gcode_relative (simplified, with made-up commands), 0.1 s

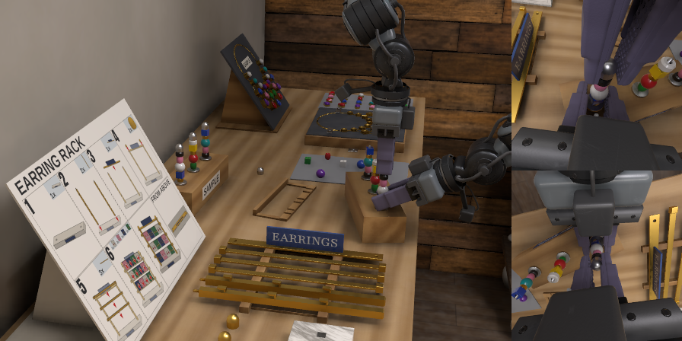R 238 152 142, 0 0 -100, 16 99 0, 14. L 237 152 75, 82 -26 -50, -30 -95 0, 26. Base. Camera 364 1515 655, 8 -93 -36, -100 -9 1

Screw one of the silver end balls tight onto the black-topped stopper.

T1 G91 G1 X0.4 Y-0.6 Z-0.2 A0.0 B0.0 C-12.3 S0.0
T2 G91 G1 X0.0 Y0.0 Z0.0 A0.0 B0.0 C0.0 S0.0
